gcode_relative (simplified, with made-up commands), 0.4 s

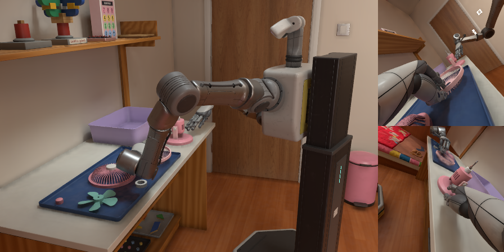R 573 -53 26, 0 0 -100, 10 99 0, 39, tips 30 105 101, 29 155 104, 5 166 110, -19 157 105. L 452 476 39, 37 -49 -79, -48 63 -62, 1, tips 17 -40 134, 26 -57 135, 7 -59 135, -11 -44 69. Base. Camera -539 1296 594, 64 -70 -30, -74 -67 -3

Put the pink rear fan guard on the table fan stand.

T1 G91 G1 X0.0 Y0.0 Z0.0 A0.0 B0.0 C0.0 S39.6
T2 G91 G1 X-0.6 Y0.4 Z39.8 A0.0 B0.0 C0.0 S0.0
T2 M100 (thumb) 0.4 -0.3 0.5
T2 M100 (index) 0.1 1.5 -0.2
T2 M100 (middle) -0.7 1.3 -0.4
T2 M100 (ring) 0.0 -0.1 -4.2
